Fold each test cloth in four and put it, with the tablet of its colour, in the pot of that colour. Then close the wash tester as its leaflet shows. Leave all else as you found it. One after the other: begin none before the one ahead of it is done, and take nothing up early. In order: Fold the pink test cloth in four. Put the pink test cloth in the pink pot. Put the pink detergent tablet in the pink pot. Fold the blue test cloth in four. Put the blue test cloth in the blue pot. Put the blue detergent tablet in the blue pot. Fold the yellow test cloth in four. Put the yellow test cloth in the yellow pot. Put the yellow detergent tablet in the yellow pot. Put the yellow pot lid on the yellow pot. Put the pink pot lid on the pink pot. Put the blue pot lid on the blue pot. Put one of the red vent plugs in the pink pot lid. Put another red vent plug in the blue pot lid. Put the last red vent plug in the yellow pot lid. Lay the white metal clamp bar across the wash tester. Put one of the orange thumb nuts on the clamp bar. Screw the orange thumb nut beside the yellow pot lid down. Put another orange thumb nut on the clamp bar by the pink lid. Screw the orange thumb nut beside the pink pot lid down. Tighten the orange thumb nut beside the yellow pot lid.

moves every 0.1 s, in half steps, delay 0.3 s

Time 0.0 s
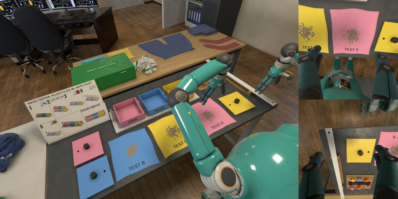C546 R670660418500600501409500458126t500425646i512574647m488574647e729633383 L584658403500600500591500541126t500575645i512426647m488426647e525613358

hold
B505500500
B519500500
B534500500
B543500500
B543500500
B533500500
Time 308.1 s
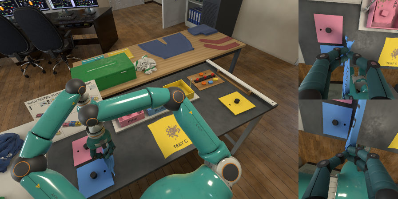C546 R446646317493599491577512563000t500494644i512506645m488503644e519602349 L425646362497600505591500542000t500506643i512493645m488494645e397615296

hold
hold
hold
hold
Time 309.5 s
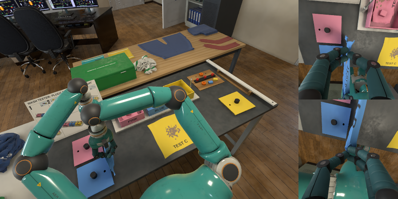C546 R449646319493599491577511563000t500494644i512506645m488503644e523602352 L428646363497600505591500542000t500506643i512493645m488494645e399615299

R543498518 L545500520500500498500
R543498518500500498500 L543498518
R545500520500500496500 L543498520
R545500518 L543500520
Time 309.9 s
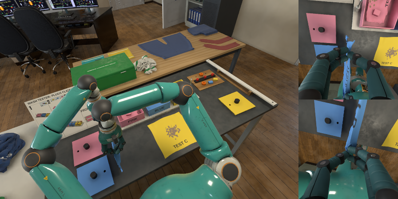C546 R458646323494599491577510563000t500494644i512506645m488503644e531601357 L438646367498600505591500542000t500506643i512493645m488494645e405614305

R543500518 L543500520
R543498518500500498500 L543498518e535490522
R543498518 L543498520498500500500e539490522
R543500518500500498500 L543500520
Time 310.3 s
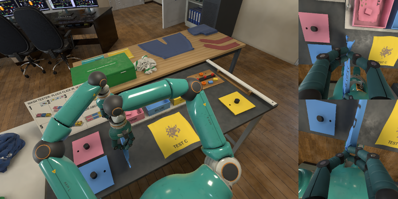C546 R468645327495599491577509563000t500494644i512506645m488503644e540601361 L447645371498600505591500542000t500506643i512493645m488494645e412613310

R543500520 L543500520
R543500520500500498500 L543500518
R543498518500500496500 L543498518
R545498518 L545498520
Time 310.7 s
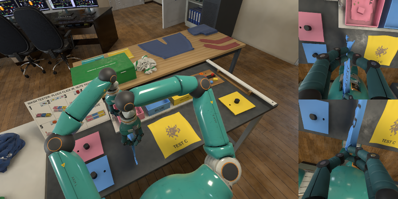C546 R478645331496600492577508563000t500494644i512506645m488503644e549602364 L457645376498600503591500542000t500506643i512493645m488494645e420612315

R543498518500500498500 L545500520
R543500520e544504504 L543500520
R543500520500500498500 L543500520
R545498518 L543500518
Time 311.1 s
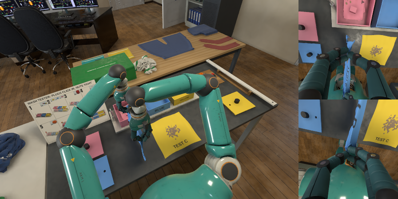C546 R487645335497600492578507563000t500494644i512506645m488503644e558603367 L467645380498600503591500542000t500506643i512493645m488494645e430612320

R543498518500500498500 L543498518
R539500516 L539498518
R533500514500500498500 L531500516
R522500511500500498500 L522500511
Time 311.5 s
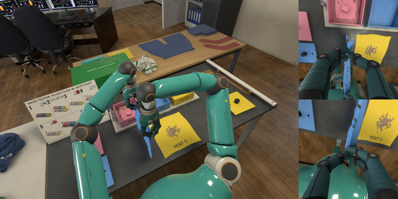C546 R497645340498600492578507563000t500494644i512506645m488503644e568605367 L476645384498600503591500542000t500506643i512493645m488494645e440612324

R514500507 L514500507
hold
hold
hold
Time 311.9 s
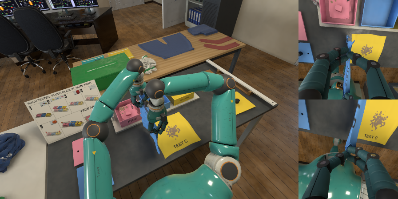C546 R503645343499600492578506563000t500494644i512506645m488503644e573606368 L482645387498600503591500542000t500506643i512493645m488494645e447613325

hold
R498504498 L498504500
R496512498 L496512498
R490522496 L490522496
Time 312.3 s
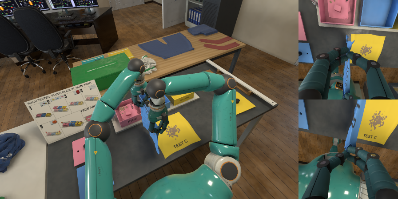C546 R504645343499600492578505563000t500494644i512506645m488503644e573606368 L483645387498600504591500542000t500506643i512493645m488494645e447613325

R486532493 L484532493
R480540491 L480540493
R478544489 L478542491
R477544487 L477544489
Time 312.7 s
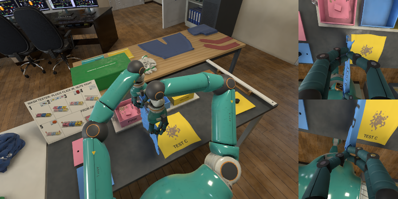C546 R502648342499600492578505563000t500494644i512506645m488503644e572607369 L481648386498600504591500542000t500506643i512493645m488494645e442614325

R475542487500500500500e474502503 L473542487
R471540487 L471540487e456510490
R471538485 L469538486e459508488
R471538485 L469538486
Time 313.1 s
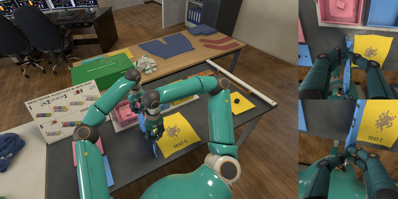C546 R497658340500600492578505563000t500494644i512506645m488503644e566609370 L477658384498600504591500542000t500506643i512493645m488494645e432618324

R469538484 L469538486
R467538484 L467538484
R467538482 L465538484
R467536482 L465536484
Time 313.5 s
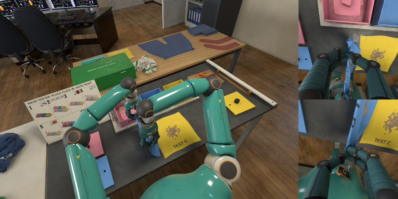C546 R491666337500600492578505563000t500494644i512506645m488503644e558610371 L470666381498600504591500542000t500506643i512493645m488494645e423620322

R467536484 L467536484
R467536484e458496490 L467536484
R467536484e459488484 L465536484
R465536482e459488482 L465536484
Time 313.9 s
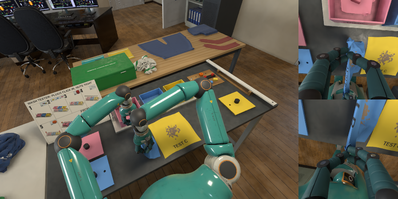C546 R483674333500600492578505563000t500494644i512506645m488503644e549613372 L462674377498600504591500542000t500506643i512493645m488494645e414624319

R467538484e459492482 L467536484
R467536484e461494482 L467536484
R467536484e457496480 L467536484
R467536482e457500480 L465536484
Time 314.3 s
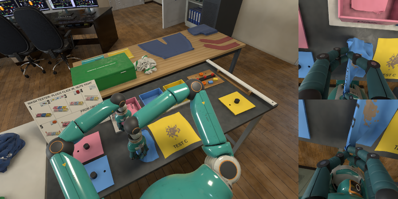C546 R476683330500600492578505563000t500494644i512506645m488503644e540610368 L455682374498600504591500542000t500506643i512493645m488494645e406628315

R467534482e457502480 L465534484
R465534482e455504480 L465534484
R465532482e455506480 L465532484
R465532482e457510480 L463532482
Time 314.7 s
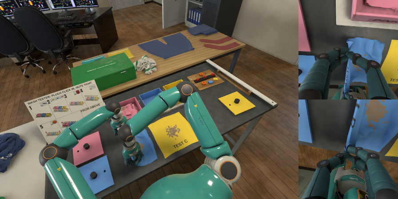C546 R468691326500600492578505563000t500494644i512506645m488503644e530610364 L447690370498600504591500542000t500506643i512493645m488494645e400631310

R463532482e457514480 L461532482
R461528482 L461528482
R461526482 L461526482
R463522482 L463522484
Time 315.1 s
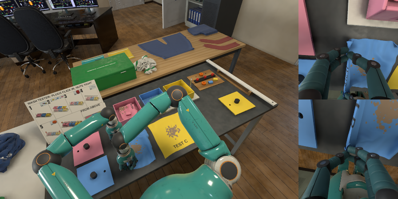C546 R460698323500600492578505562000t500494644i512506645m488503644e520612359 L439698367498600504591500542000t500506643i512493645m488494645e394634305

R469518484 L469518486
R478512489 L478512489
R486508493 L486508493
hold
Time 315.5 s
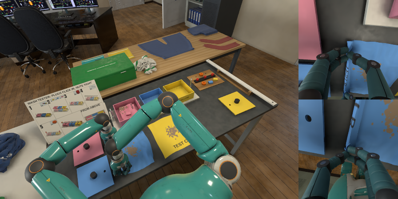C546 R452703319500600492578505562000t500494644i512506645m488503644e512617356 L431703363498600504591500542000t500506643i512493645m488494645e389637299

L498500500
R500500500
hold
hold
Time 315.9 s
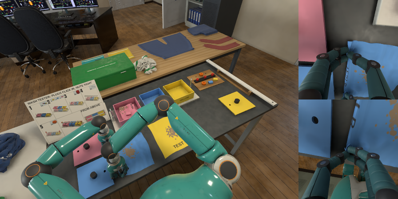C546 R449704318500600492578505562000t500494644i512506645m488503644e510618355 L429704362498600504591500542000t500506643i512493645m488494645e388637298

Rt500503499i500498499m500501500 L500502500t500498499i500502500m500501500
R500502500t500497500i500502500m500506501 Lt500504501i500497501m500496501
R500504498500498500500t500488502i500510501m500513502 L498502500t500511502i500491502m500490502
R498504498500494500500t500487502i500511502m500512502 L496502500t500512502i500490501m500490501
R490500496500494500500i500511501 L490500496t500508501
R484496493502494500500t500497500i500508501 L484496493
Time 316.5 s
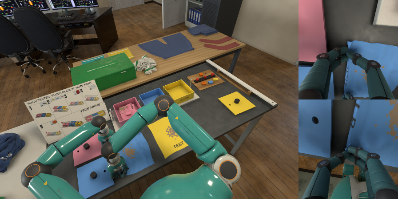C546 R449705318500600492578505563000t500493644i512508645m488506645e510618355 L428705362498600504591500542000t500508644i512492645m488492646e388638298

R480492491502494500500i500506501 L482492491
R478488491500494502500 L480488489
R478484491 L478484489
R480480491500496500500t500499500i500499500m500501500 L478480491t500501500i500499500m500499500
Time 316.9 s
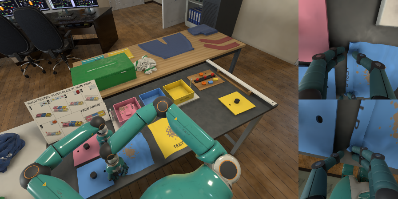C546 R447704316500600493575505566019t500482645i512519646m488517647e508619353 L426704361498600504591500542018t500518645i512483646m488483646e387637296

R482474491500494500500i500498500 L482474493
R482468493500494500500i500497500m500501500 L484468493
R488460495500494500500e501484486 L488460495e499478488
R494456498500494500500 L494456498
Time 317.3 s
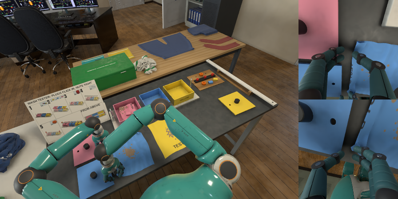C546 R442700314500600492572505569020t500482645i512520647m488517647e506619351 L421700359498600504591500542019t500519645i512482646m488482646e385636292

R498470498 L498470498
R500490500 L500490500
hold
L500500500
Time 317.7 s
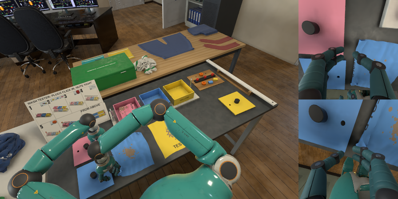C546 R440692313500600492569505572020t500481645i512518647m488518647e506616349 L419692358498600504591500542020t500519645i512482646m488482646e385632290

hold
R504502504 L506500500
R510502510i500499500m500499500 L512502505498500500500
R517504521502502500500t500501500 L524506509t500496499i500503499m500503499
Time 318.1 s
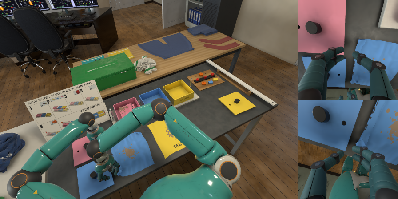C546 R440691313500600492569505572020t500481645i512518647m488518647e506616349 L419691358498600504591500542020t500519645i512482646m488482646e385632290

R523508529504502500500t500500501 L534510510498500498500t500498500i500502500m500502500
R526514533506500500500t500503499i500497499m500497499 L538516510t500497499
R528518533506500500500t500503500i500498500m500498500 L537522512498500500500t500499501i500502501m500502501
R527522529504502500500t500503499i500497499m500497499 L533524512498500500500t500498500i500501500m500501500
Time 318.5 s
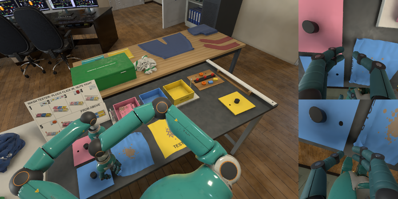C546 R443692317500600493570505571019t500481645i512517647m488517647e509615352 L423692359498600503591500542017t500518645i512483646m488483646e387633293

R521526523504502500500t500502500i500498500m500499500 L528526509498500498500i500502500m500502500
R515528515506502498500t500502499i500498499m500498499e504498502 L520528507498500498500t500497499i500503499m500503499
R512530509t500499500i500501500m500501500e498498498 L514530505t500501500i500501500m500501500
R510530504504500500500t500503499i500498499m500498499e496504500 L510532502t500500501
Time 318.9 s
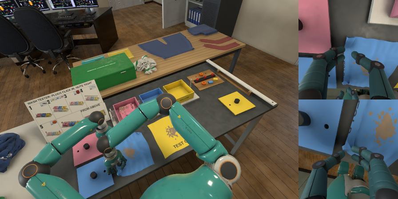C546 R449696323500600497570503571013t500484645i512515646m488515646e513615356 L431697361499600501591500542013t500516645i512485647m488485647e390635299

R506530504502500500500t500507498i500495499m500495499e496508502 L506530502t500501501
R504524502t500510497i500493498m500493498e496510502 L502522500
R500516500i500494498m500494498 L500514500
Rt500494503i500504502m500504502
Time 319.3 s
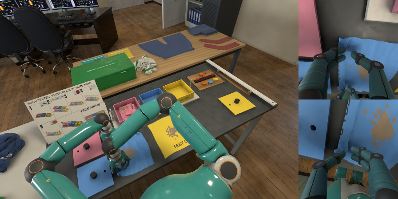C546 R451703325500600500571500571011t500486644i512513646m488514646e513616356 L434704362500600500591500542012t500515645i512486646m488486646e390637302

Rt500488503i500508502m500508502 Lt500502499i500497500m500497500
R498500500t500486504i500508502m500508502 L498504500t500502499
R496502496t500488503i500505501 L496504498t500504500i500494500m500495500
R496504494t500487502i500505500m500504500 L492502498i500493501m500493501
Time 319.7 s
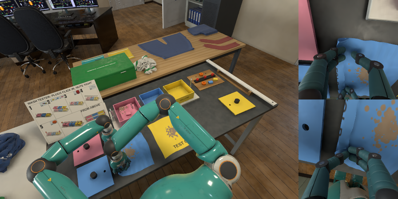C546 R451706326500600500571500571002t500492643i512510645m488511645e512617356 L434706362500600501591500542012t500515646i512486646m488486646e390638302

R496504496t500487501i500505500m500504500 L492502498t500505500i500491501m500491501
R494504496t500487501i500505500m500505500 L492502498t500504500i500492501m500491501
R494504496t500489501i500505500m500505500 L492502496t500505500i500491501m500491501
R496504494t500491501i500505500m500505500 L492502496i500492501m500492501
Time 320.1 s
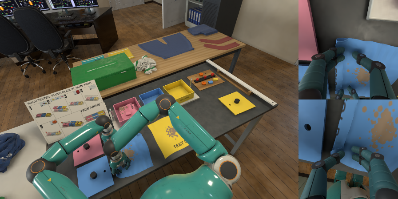C546 R451705325500600500571500571021t500480645i512518646m488517646e512617356 L433706362500600501591500542020t500519645i512482646m488482646e390638301

R496504494t500491500i500506500m500506500 L494504498t500505500i500491500m500491500
R496504494 L494504498i500492500m500492500e500494498
R496504496t500492500i500505500m500506500 L492504498t500505500i500491500m500491500
R496504496 L492502498i500493501m500493501
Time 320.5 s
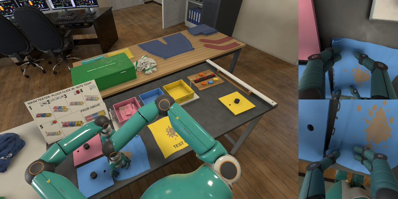C546 R450705324500600500571500570037t500469645i512524647m488523646e511617355 L432706361500600501591500542033t500524645i512474646m488474646e389638300

R496504496t500494500i500505500m500505500 L492502498t500505500i500493501m500493501
R494504494t500495501i500506500 L492502498
R494504494t500493501i500508500m500505500 L492504498t500506500i500493500m500493500
R496504494t500494501i500508500m500505500 L492504498
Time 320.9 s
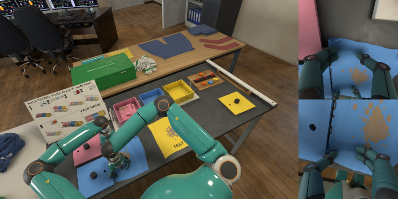C546 R449705323500600500571500570048t500464645i512528646m488529646e510617354 L431706361500600500591500542044t500529645i512467646m488467646e389637299

R496504494t500495500i500505500 L492504500m500496500
Rt500497500i500499500m500499500 Lt500499500
Rt500505500i500494500m500494500 L496502500t500494499i500504500m500504500
R498498498t500510499i500491499m500491499 L494496500t500490499i500508500m500508500
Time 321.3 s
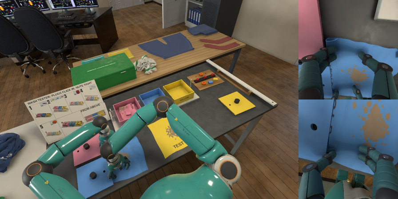C546 R448705322500600500571500570058t500461646i512536646m488534646e509618354 L430706360500600500591500542055t500535645i512462646m488462646e388637299

R494490496t500512499i500491499m500491499 L492490498t500489498i500510499m500509499
R490482494t500509499i500493499m500493499 L488480495i500508499m500508499
R486474493t500496501i500506501m500508501 L488472495t500509502i500498501m500498501
R490462496t500492501 L490462496t500512502
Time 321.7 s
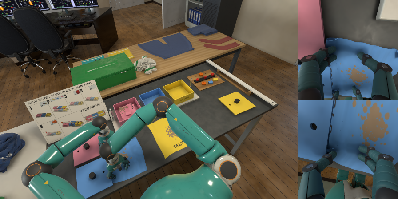C546 R447705322500600500571500570046t500467645i512530646m488528646e508618353 L429705360500600500591500542044t500528644i512466646m488467646e388637298

R494456498t500493501 L494458498
R498470500 L498472500t500504500m500498500
L500490500
hold
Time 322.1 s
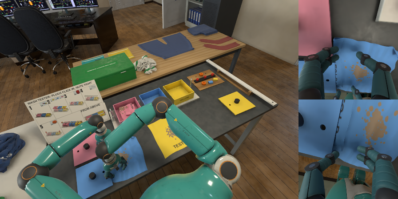C546 R445698321500600500571500571050t500466645i512533647m488533647e509615351 L427698359500600501591500542048t500533645i512467647m488467647e387634295

hold
R502500502500498500500 L500500498500498500500m500499500
R506500506500494500500t500501500m500499500 L500498498500496500500t500501500i500498500m500498500
R511500515500486500500t500504499i500497499m500497499 L500496496500492500500
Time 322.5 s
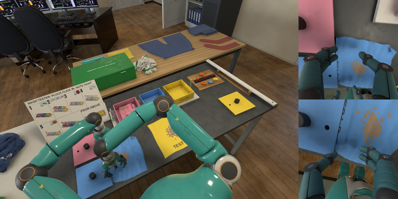C546 R445696321500600500571500571053t500464646i512535647m488535647e509615351 L427696359500600501591500542052t500535645i512466647m488466647e387634295

R515500521500480500500t500503500i500497500m500497500 L500494494498486500500t500503500i500497500m500497500
R521498525500476500500t500502500i500498500m500498500 L500494492500484500500m500498500
R523498527500474500500t500505500i500496500m500496500 L498494490500482500500t500503500i500497500m500497500
R523500529500472500500i500495500m500495500 L500492490500480500500
